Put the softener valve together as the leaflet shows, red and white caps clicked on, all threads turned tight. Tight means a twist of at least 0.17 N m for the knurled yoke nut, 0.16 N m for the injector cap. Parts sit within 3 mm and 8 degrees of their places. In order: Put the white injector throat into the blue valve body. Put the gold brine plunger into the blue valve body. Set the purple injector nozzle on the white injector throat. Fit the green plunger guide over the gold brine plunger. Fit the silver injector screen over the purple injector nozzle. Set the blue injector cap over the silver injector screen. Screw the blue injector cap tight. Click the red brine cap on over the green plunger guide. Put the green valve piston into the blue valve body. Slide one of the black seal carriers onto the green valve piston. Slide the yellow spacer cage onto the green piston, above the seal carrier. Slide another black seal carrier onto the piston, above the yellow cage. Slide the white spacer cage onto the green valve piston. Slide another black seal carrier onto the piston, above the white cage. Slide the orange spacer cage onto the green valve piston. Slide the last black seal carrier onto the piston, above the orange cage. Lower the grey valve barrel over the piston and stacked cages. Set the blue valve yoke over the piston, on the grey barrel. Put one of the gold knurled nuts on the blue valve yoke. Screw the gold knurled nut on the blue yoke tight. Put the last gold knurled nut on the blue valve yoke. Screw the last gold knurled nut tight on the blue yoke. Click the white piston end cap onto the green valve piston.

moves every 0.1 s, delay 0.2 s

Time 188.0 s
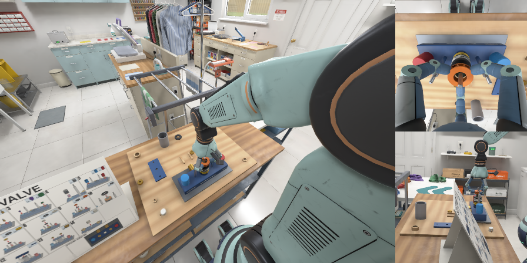C544 R508627330501600500400501496039t500471632i523513632m476512632e538511267

R500506500
R500505500
R500505500i489492494
R500506500
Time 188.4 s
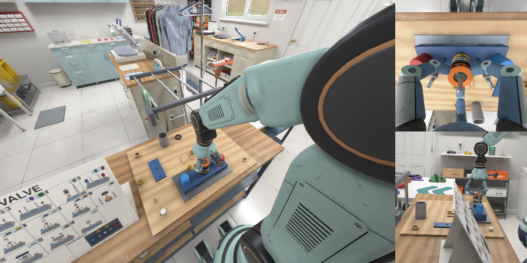C544 R508629330501600500400501496039t500471632i523513632m476512632e537512269

R500506500
R500504500
hold
R500500500
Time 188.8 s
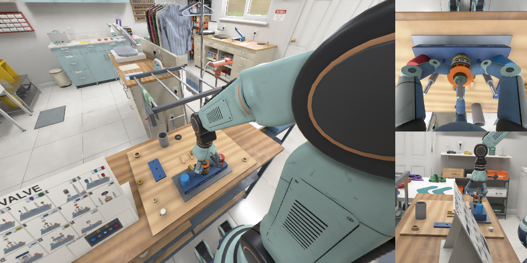C544 R508632330501600500400501496039t500471632i524512632m476512632e537512271

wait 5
Rt500506497i493495497m508495497
Rt500502499i498499499m502499499
Rt500499500i501501500m499501500
Rt500497501i503502500m497502500
Rt500495504i506503504m494503504
Rt500494504i507504505m493504505
Rt500497503i504503504m496503504
hold
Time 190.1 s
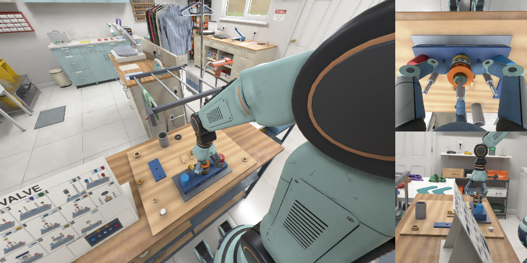C544 R508632330501600500400501496047t500467634i527514633m473514633e537512271

Rm500501500
hold
hold
hold
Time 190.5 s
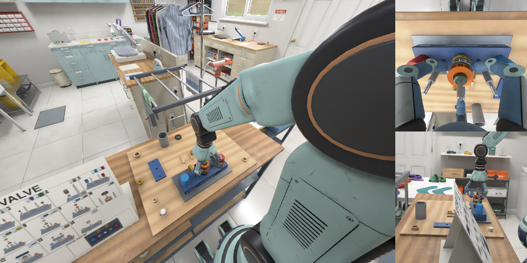C544 R508632330501600500400501496055t500465637i531517637m469517637e537512271

R500488500
R500476501
R498464503
R495462509t500502498i498499498m502499498
R487478524t500504499i495498499m505498499
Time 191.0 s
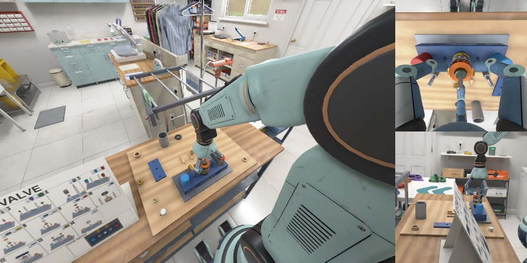C544 R508628330501600500400501496055t500464637i531517637m469517637e538511267

R479502537499499500500t500501499i498500498m501500499
R475517543499498500500t500502500i496498499m504498499
R475523544t500506498i491495496m509495496
R476525542501498501500t500500499i501501499m499501499
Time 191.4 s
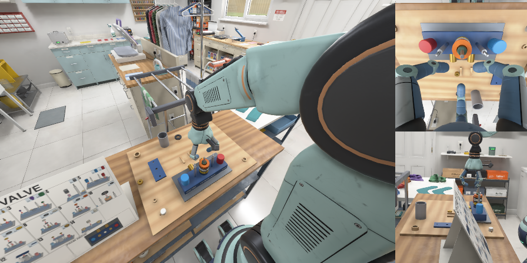C544 R503618339501600500400501496049t500467636i528516636m472516635e536512272

R476526542i504502500
R476525542501498501500t500496500
R475525542m497501501
R476525541501499501500
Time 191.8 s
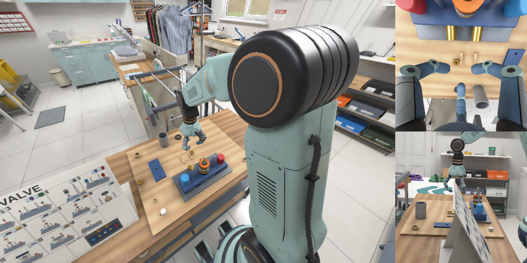C544 R492628358501600499400501493046t500468634i526515634m474516634e526520292

R476526542501498501500
R476526543
R477525542501499501500
R479523539501499501500
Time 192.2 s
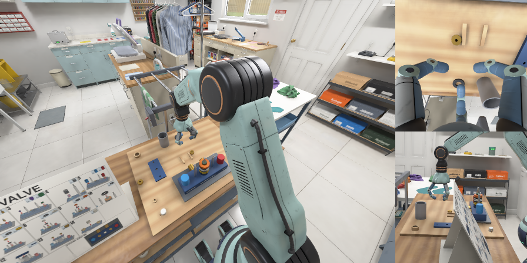C544 R482638376500600499400500491051t500466634i529517634m471517634e516533309

R481521534501498501500
R486517525
R492513515
R496507507
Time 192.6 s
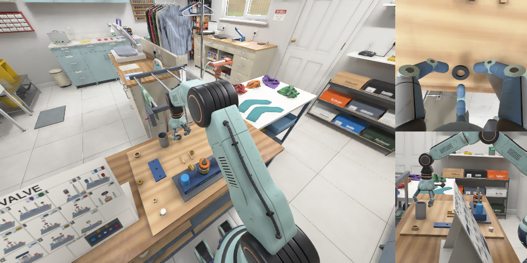C544 R473647391500600499401500489051t500466634i529517634m471517635e509549323

R499503502
R500500500501500500500
hold
R500501500
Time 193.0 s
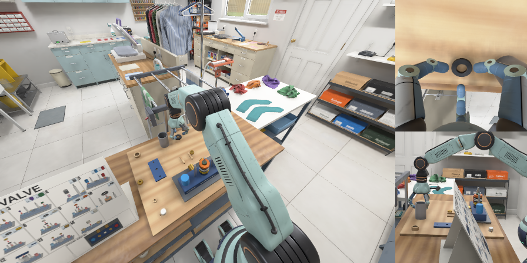C544 R470652397499600500401499488051t500466634i529517634m471517635e508555326

R500508500
R500514500
R499515500
R500512500
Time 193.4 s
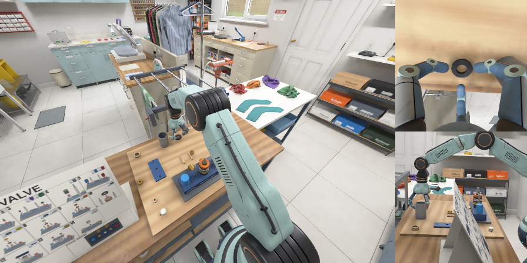C544 R470653396500600500401500488051t500466634i529517634m471517635e507555326

R500507500
Rt500500499
hold
Rt500500501
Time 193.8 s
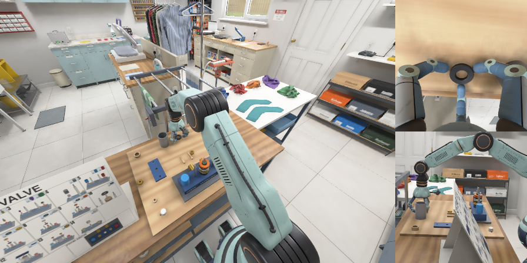C544 R470658397499600500401499488051t500466634i529517634m471517634e507557327

Rt500500501
Ri500501501m500501501
hold
R500504500
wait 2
R500505500t500505499i495497499m504498499
hold
Rm504498499
Ri495497500m505497500
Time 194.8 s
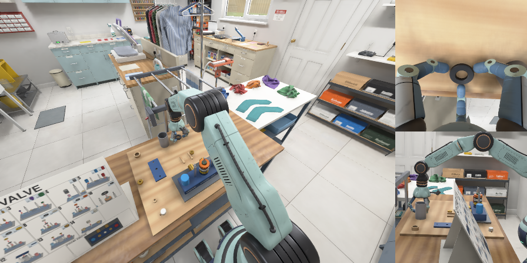C544 R470658397499600501401499488049t500468634i528516634m472516634e507557328

Rt500498501i497498499m503498499
Rt500503499i491495496m509495496
Rt500509496i486492492m514492492
Rt500510496i485492491m515492491
hold
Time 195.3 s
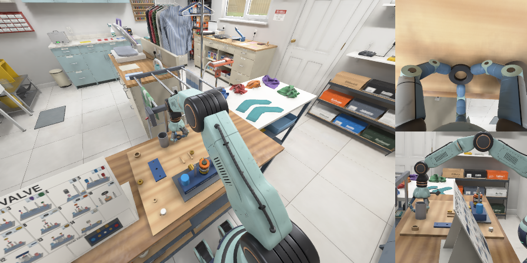C544 R470658397499600500401500488041t500471633i524513632m475514632e507557328

hold
R503493494
R506484488
R512476478500501500500
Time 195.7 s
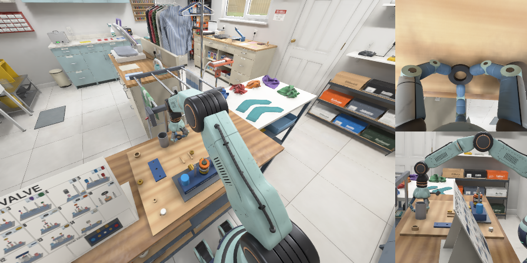C544 R470658397500600500401500488039t500471632i523513631m476513631e507557328

R517473470
R521470465500501500500
R522470462499502500500
R522469461499502500500
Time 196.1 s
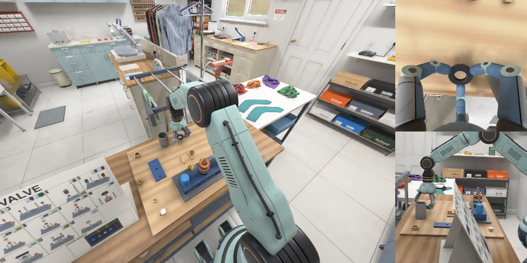C544 R475650388500600501401500489039t500471632i523513631m476513631e511545320

R522469462
R522469462499501499500
R521470462499502499500
R521469462t500510495i487492492
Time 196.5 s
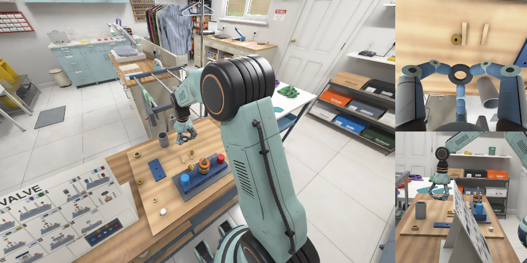C544 R484636371499600501400499491039t500471632i523513631m476513631e519528304

R522469461499501500500
R522469462499501500500
R522469462499502499500
R522469462
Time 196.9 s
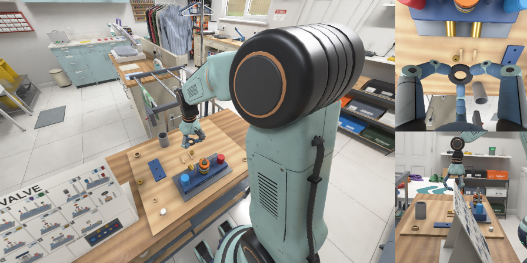C544 R492625357499600501400499493039t500471632i523512631m476513631e529517286

R521473462499501500500
R520488464499501500500
R518507469
R510525482499501499500
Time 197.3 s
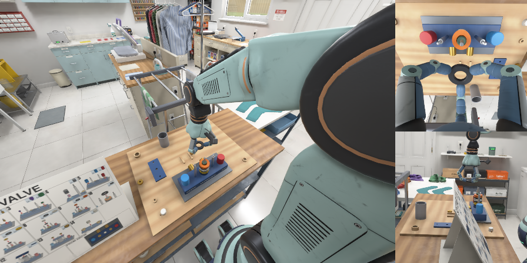C544 R503610338499600501400499495039t500471632i523512631m476513631e539511267

R503535494
R500531500i487492493m514492493
R500522500
R500511499
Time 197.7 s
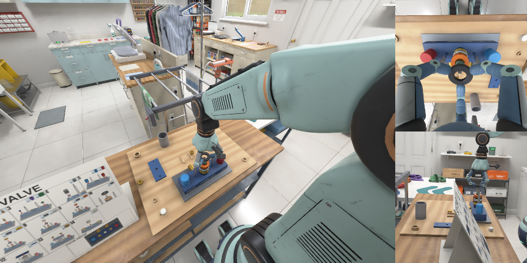C544 R508619329500600501400500497039t500471632i523512631m476513631e541511263

hold
hold
hold
hold
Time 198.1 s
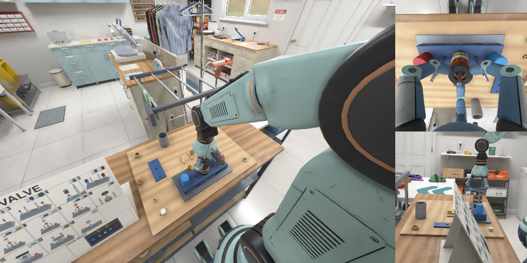C544 R508625329500600500400500497039t500471632i523512631m476513632e539511266

hold
R500500501
R500501502
R500504501
R500505500
R500505500
R500506500
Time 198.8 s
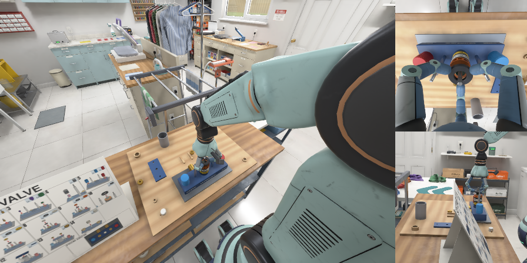C544 R508626330500600500400500497039t500471632i523512631m476513632e539511267

R500506500
R500505500
hold
R500500500
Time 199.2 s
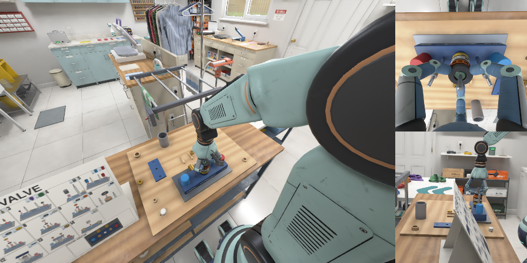C544 R508628330500600500400500497039t500471632i523512631m476513632e538511268

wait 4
Rt500510495i487491493m513492493
Ri488491493m512492493
Rt500505498i494496497m506496497
Rt500499500i499500500m500500501
Rt500498500i502501500m498501500
Rt500496501i503502500m497502500
Rt500495503i506504504m494504504
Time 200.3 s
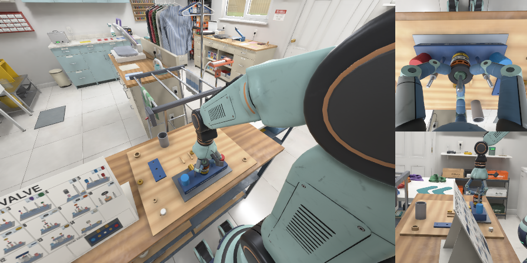C544 R508628330500600500400500497041t500470632i524513632m475513632e538511268

Rt500495503i506505505m494504505
Rt500498503i504503504m497503504
hold
hold
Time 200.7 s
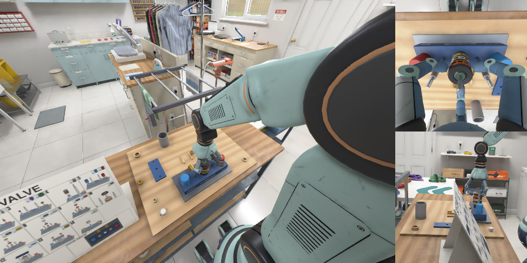C544 R508629330500600500400500497054t500465635i530517636m469517636e538511268

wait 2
R501490500
R501479500
R500471499
R500469500
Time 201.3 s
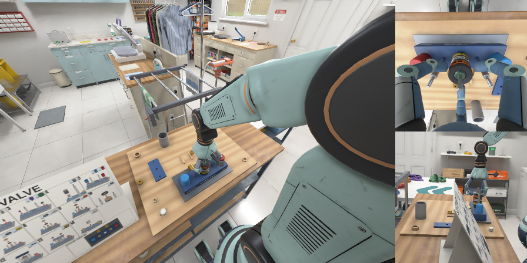C544 R508628330500600500400500497055t500465637i531517637m469518637e538511267

R500474500
R500482500
R500491500
R500497500
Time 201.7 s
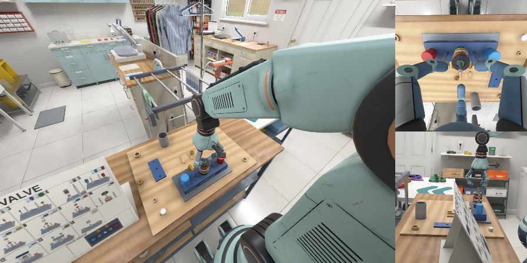C544 R508615329500600500400500497055t500465637i531517637m469518637e542511261

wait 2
Rt500499500
Rt500494504i505503504m495503504
Rt500480510i517511510m482510510
Rt500464510i531518510m469518510
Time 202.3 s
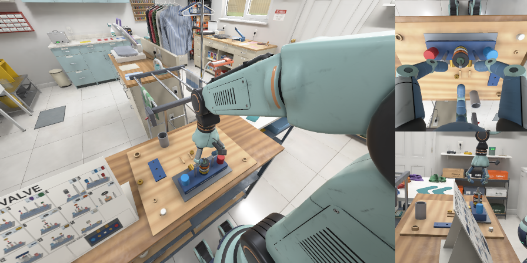C544 R508612329500600500400500497055t500465637i531517637m469518637e542510259

Rt500466506i530517506m470517506
Rt500474500i522513500m477513500
Ri511507498
hold
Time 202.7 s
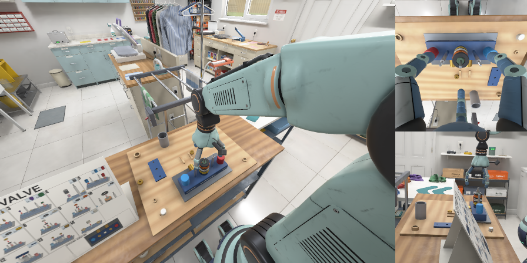C544 R508612329500600500400500497111t500436648i555532648m445532648e542510259

hold
R497496503t500506500i495497500m505497500
R493493506t500513500i490494500m511494500
R488498511i490494500m509495499
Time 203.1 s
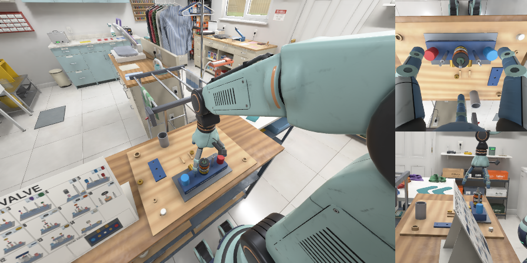C544 R508612329500600500400500497142t500418647i571541647m429541647e542510259

R484504515t500509499i491495499m508496499
R480507519t500506499i491494499m509495499
R477508521t500505500i490494500m510494500
R475509522t500506500i489494500m510494500
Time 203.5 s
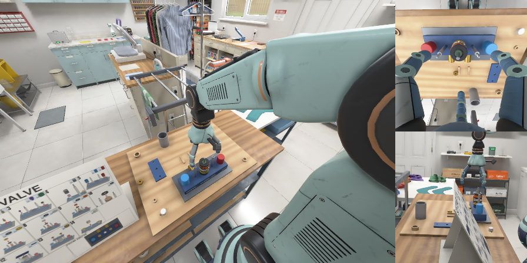C544 R503612334500600500400500497121t500431647i559534647m440535647e540511265

R475509523t500507500i489494500m510494500
R476509523t500508500i489494500m510494500
R475509523t500508500i490494500m510494500
R475509523t500508500i496497500m509495500
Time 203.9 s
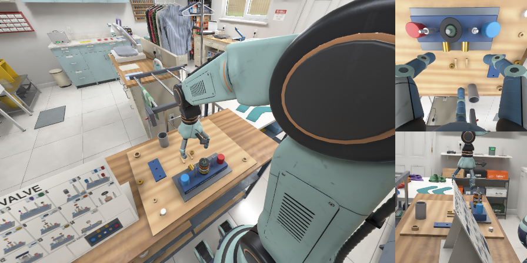C544 R494615342500600500400500497100t500438647i548528647m451529647e533514277

R475509522t500508500i496497500m504498500
R475509522t500508500m503498500
R476509523t500501500i497498500m503498500
R476510523t500507499i488493497m513492497
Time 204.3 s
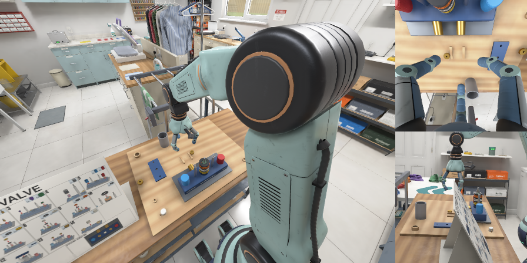C544 R483619352500600500400500497077t500448647i538522646m462522647e525519288

R475510523t500505500i499500500m501499500
R475509523t500505500
R475509522
R476509522t500501500
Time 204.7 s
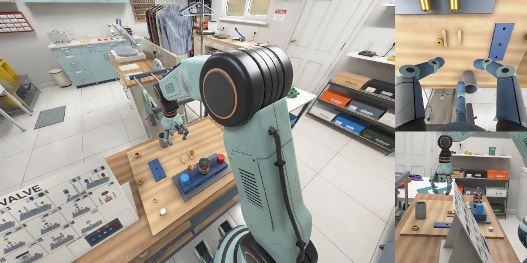C544 R471623363500600500400500497059t500457646i530517645m470517645e517526298

R476509523m499501500
R477509521
R479508519
R482506517
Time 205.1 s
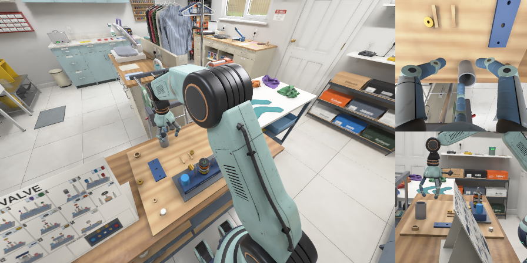C544 R462627372500600500400500497065t500459646i535520646m465520647e509535308

R485506513
R490507509
R495506505
R498503502
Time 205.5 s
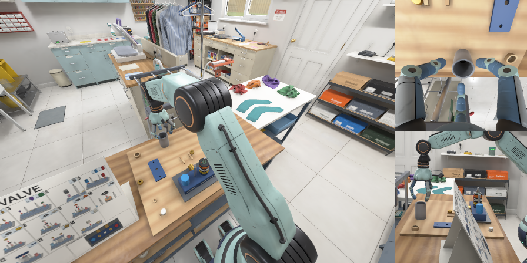C544 R452630381500600500400500497066t500459646i535520646m465520647e503544314

hold
hold
R500508500
R500516500
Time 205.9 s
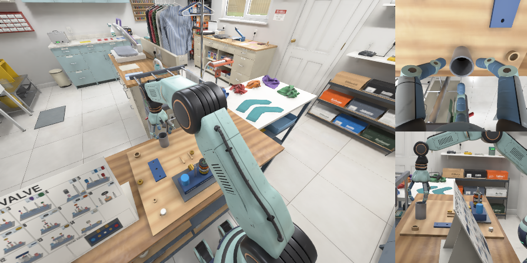C544 R451632382500600500400500497066t500459646i535520646m465520647e502546315

R500518500
R500514500
R500507499
R500502500
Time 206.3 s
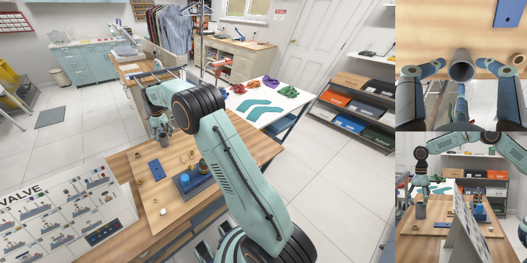C544 R451638382500600500400500497066t500459646i535520646m465520647e501548316

hold
Rt500505500i496498500m504497500
hold
Rt500505500i496497500m504497500
Rt500505500i496497500m505498500
